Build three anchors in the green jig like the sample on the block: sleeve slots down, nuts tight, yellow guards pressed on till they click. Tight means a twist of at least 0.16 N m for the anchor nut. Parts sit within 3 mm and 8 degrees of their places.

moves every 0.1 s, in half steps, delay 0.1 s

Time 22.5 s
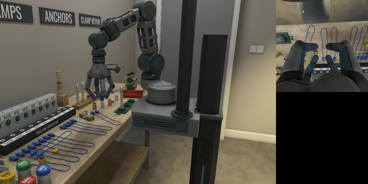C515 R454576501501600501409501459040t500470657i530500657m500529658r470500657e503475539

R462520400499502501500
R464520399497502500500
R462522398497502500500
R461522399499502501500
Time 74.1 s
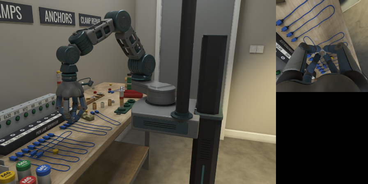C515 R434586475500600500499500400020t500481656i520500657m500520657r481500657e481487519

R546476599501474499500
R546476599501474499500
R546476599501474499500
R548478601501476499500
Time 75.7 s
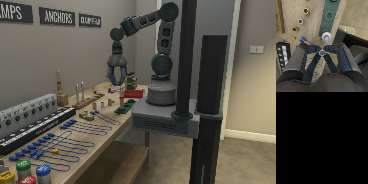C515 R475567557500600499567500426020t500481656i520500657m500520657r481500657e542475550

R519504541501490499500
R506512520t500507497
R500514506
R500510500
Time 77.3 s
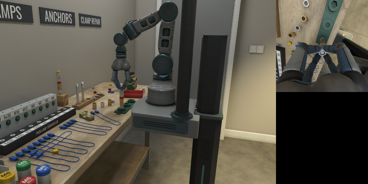C515 R478575562500600500570500429020t500481657i520500657m500520657r481500657e540474550

hold
R499502501500544500500
R500502500500590500500
R500500500500612500500
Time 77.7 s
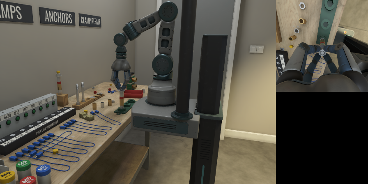C515 R478575562500600500546500411020t500481657i520500657m500520657r481500657e539474550

R500502500500614500500
R500502500500614500500
R500500500500614500500
R500502500500614500500
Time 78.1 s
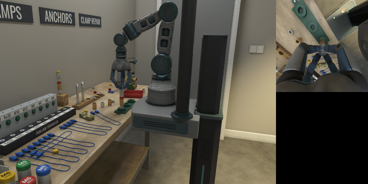C515 R478575562500600500466500406020t500481657i520500657m500520657r481500657e540475550

R500502500500614500500
R500502500500612500500
R500502500499612501500
R500502500499614501500e496494504
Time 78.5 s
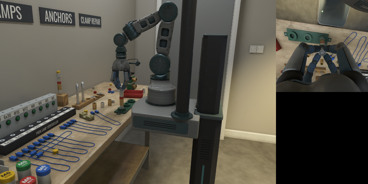C515 R478575562500600500408500461020t500481657i520500657m500520657r481500657e540475550

R499502499500614500500
R500502500500612500500
R497502500499612501500
R499502501499614501500
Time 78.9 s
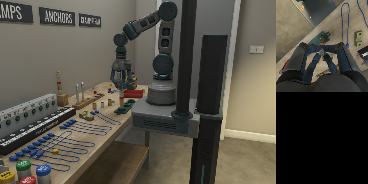C515 R477575562500600500408500540020t500481657i520500657m500520657r481500657e539474550

R500502500499614501500
R499502499500614500500
R500502500500614500500
R499502501499614501500
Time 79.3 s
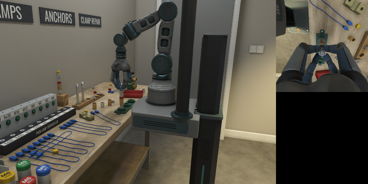C515 R478575562500600500467500595020t500481657i520500657m500520657r481500657e539474550

R499502501499612501500
R500502500500612500500
R500502500500614500500
R500502500500614500500
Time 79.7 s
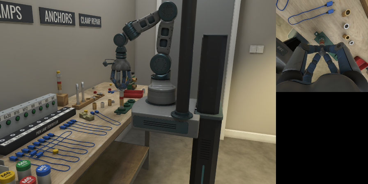C515 R478575562500600500547500589020t500481657i520500657m500520657r481500657e539474550

R499502501500614500500
R500502500501612501500
R500502500501606501500t500505498i490500495m500489495r511500495
R500502500500568500500t500502499i496500498m500496498r504500498
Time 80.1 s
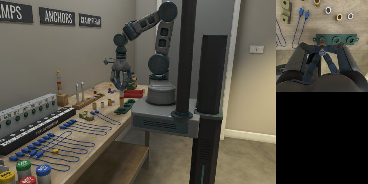C515 R478575562500600500596500528020t500481657i520500657m500520657r481500657e539475549

R499502501500528500500t500499500i501500500m500501500r499500500
Rt500497500i503500500m500503500r497500500
Rt500496500i504500500m500504500r496500500
R500500500500498500500
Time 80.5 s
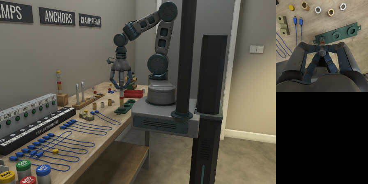C515 R478575562500600500599500516026t500478657i523500657m500523657r478500657e539475549

Ri501500500m500501500
hold
R500500500500492500500r499500500
R500500500500454500500t500499500i501500500m500501500
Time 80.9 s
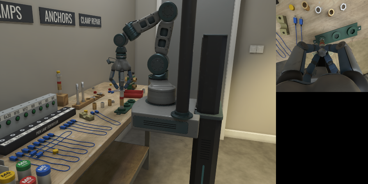C515 R478575562500600500598500519029t500476657i524500657m500524657r476500657e539475549

R500500500500412500500r498500500
R500500500500392500500t500499500r499500500
R500500500500388500500
R500500500500386500500t500499500
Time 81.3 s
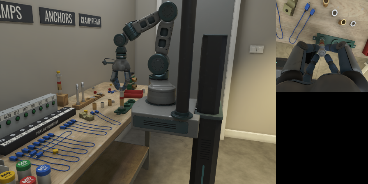C515 R477575562500600500563500578031t500475657i525500657m500525657r475500657e539474550

R500500500500386500500
R500500500500386500500r499500500
R500500500500386500500
R500500500500386500500
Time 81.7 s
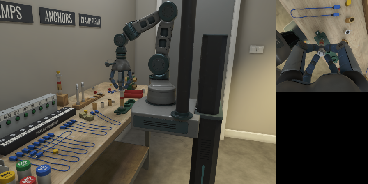C515 R478575562500600500485500599032t500474657i525500657m500525657r474500657e539474550

R500500500500386500500
R500498500501386499500
R500498500501386499500
R499500499500386500500
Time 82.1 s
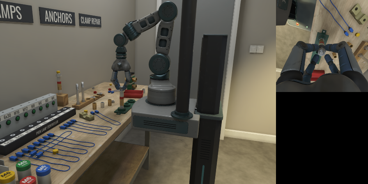C515 R478575562500600500417500556032t500474657i525500657m500525657r474500657e539474550

R500500500500388500500
R500500500500388500500
R500500500500386500500
R500500500500386500500
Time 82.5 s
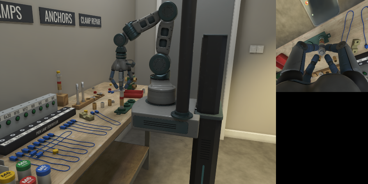C515 R478575562500600500402500478032t500474657i525500657m500525657r474500657e539474550

R500500500500386500500
R500500500501386499500
R500500500501386499500
R500500500500386500500
